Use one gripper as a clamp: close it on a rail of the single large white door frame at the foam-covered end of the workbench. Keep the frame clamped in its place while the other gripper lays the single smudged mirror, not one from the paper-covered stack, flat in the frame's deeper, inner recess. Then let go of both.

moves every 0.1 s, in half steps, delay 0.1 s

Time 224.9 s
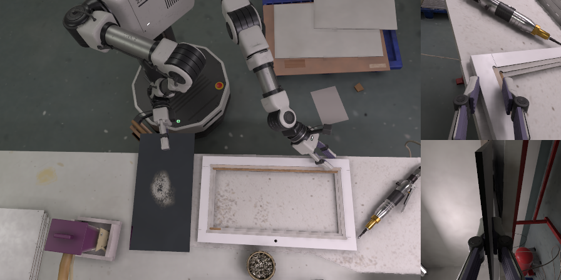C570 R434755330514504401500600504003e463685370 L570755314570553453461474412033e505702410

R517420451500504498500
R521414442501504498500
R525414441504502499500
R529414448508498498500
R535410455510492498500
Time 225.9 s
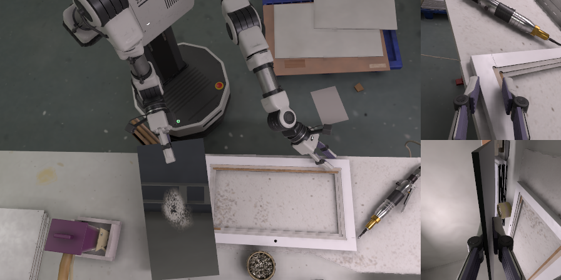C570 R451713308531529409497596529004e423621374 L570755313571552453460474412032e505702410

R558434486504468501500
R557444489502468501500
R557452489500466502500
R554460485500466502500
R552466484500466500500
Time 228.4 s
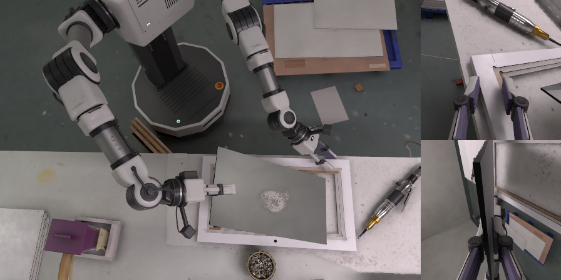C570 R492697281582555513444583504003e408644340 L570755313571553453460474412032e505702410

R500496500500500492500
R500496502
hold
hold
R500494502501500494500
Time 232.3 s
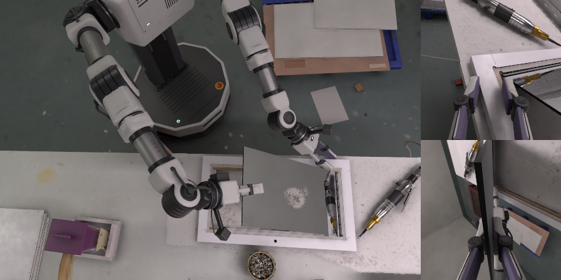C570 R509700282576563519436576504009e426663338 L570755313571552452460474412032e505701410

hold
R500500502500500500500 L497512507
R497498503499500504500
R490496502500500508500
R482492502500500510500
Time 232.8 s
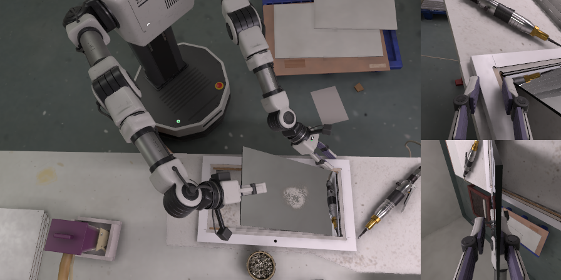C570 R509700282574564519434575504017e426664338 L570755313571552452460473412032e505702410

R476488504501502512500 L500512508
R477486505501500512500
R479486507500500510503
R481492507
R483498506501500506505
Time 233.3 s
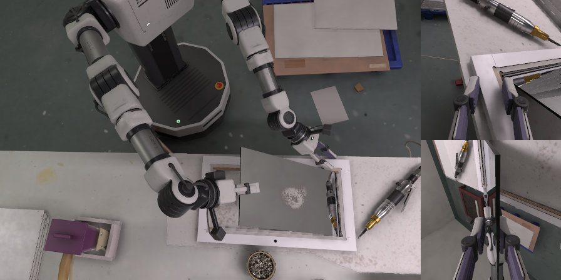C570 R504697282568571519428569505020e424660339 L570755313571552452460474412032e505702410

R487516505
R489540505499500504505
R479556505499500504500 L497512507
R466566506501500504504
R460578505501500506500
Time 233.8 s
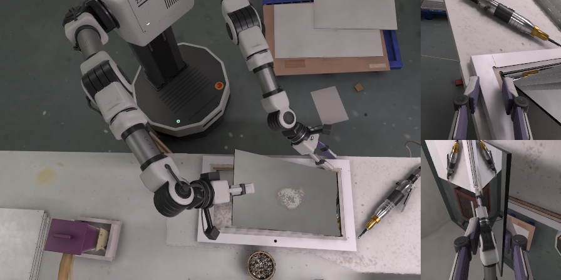C570 R500704282566572519426567505030e422658339 L570755313571552452460474412032e505702410

R458582506499500506505
R460586505500500508500
R460584505500500508503
R466582506500500508500 L500512508
R472576504500500508500
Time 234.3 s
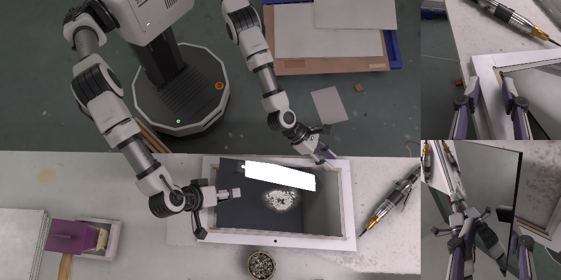C570 R488728283562576520422563505044e416658335 L570755313571552452460474412032e505702410

R476572504
R481564505501500506500
R484552504
R488538503499500504503
R494518501
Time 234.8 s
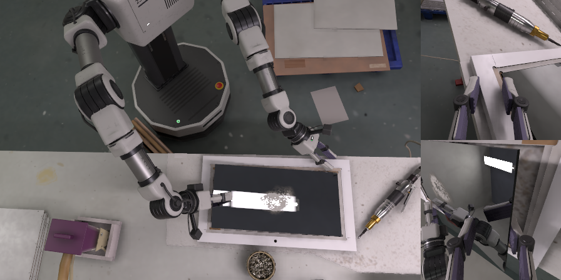C570 R483745284559578520420559505044e416665333 L570755313571552452460474412032e505702410

R499504502
hold
hold
R502496501 L497512507
hold
hold
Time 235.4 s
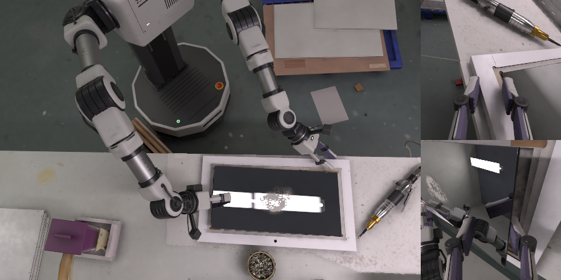C570 R482747284558579520419558505048e416665333 L570755313571552452460474412033e505702410

hold
R499502502
R497504503500500502500
R492510502501500504500
R488514503501500504500 L500512508
R484510504501502504500
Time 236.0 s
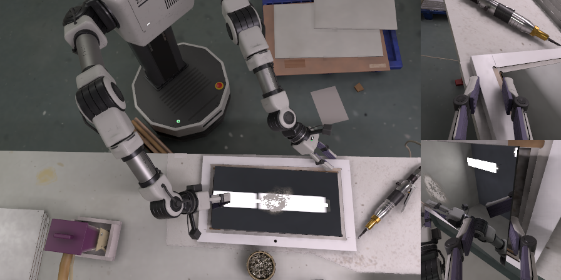C570 R481748284557580520418557505047e416666332 L570755313571552452460474412032e505702410

R486502503
R486494503
R486486503500500500507
R480470503500500492500 L497512507
R472452502500498482518
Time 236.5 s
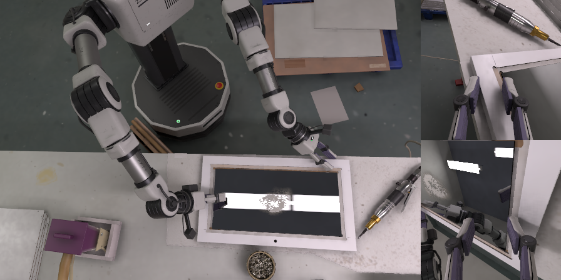C570 R478748284556580520418556506047e413663332 L570755313571552452460474412033e505702410

R468434503498498474500
R468430503498500472506
R476442504498500476500
R484464502501500485500 L500512508
R494484501501500494500
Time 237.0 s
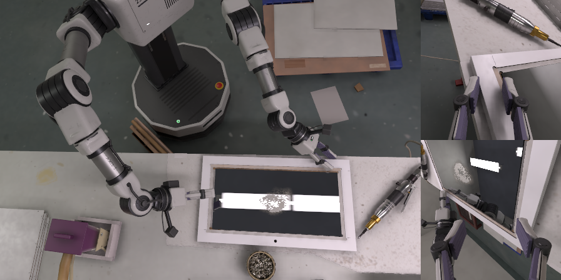C570 R470733284572566518432573504070e397653332 L570755313571552452460474412033e505703410

hold
hold
R500498502
hold
L497510507502502501510
L497506507
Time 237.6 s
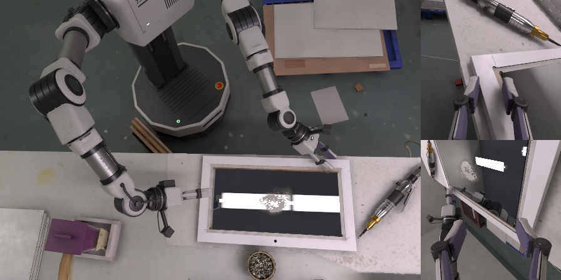C570 R469731284574565518433574504070e396652332 L570755313571552452460474412033e505702410

L497504507500502502507
L498496509
L498492509500500500500
L500486510
L499476515500500500503
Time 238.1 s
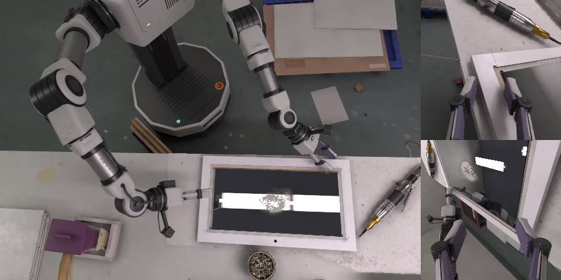C570 R469732284573565519433574504070e396652332 L570754313570553452460474412040e505699409

L498464525
L500452543500500500514
R499498504 L501446564
L503444575500500502517
L504448579
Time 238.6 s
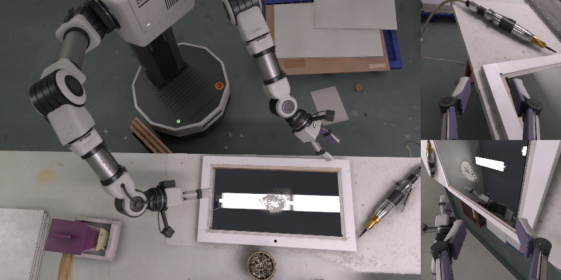C570 R469732284573565519433574504070e396652332 L571743324570552451459474413067e503672411

L504456571500498502509
L502470553
L501484533
hold
hold
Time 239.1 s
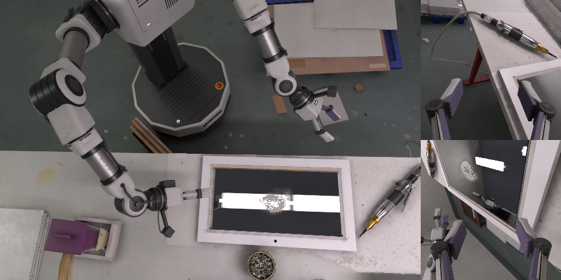C570 R469732284573565519433574504070e396652332 L571736335570553452460474412076e501659415

hold
hold
hold
L499498504
hold
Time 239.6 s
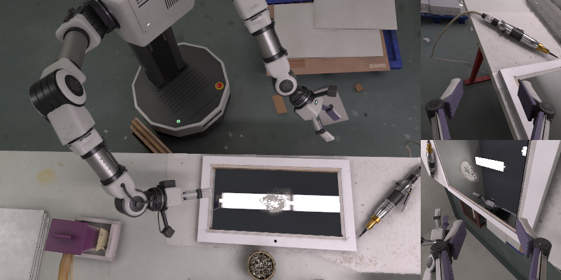C570 R469732284573565519433574504070e396652332 L571736335570553452460474412076e501659415

hold
hold
hold
hold
hold
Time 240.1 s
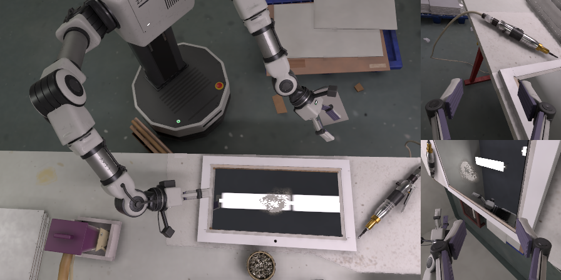C570 R469732284573565519433574504070e396652332 L571736335570553452460474412076e501659415

done
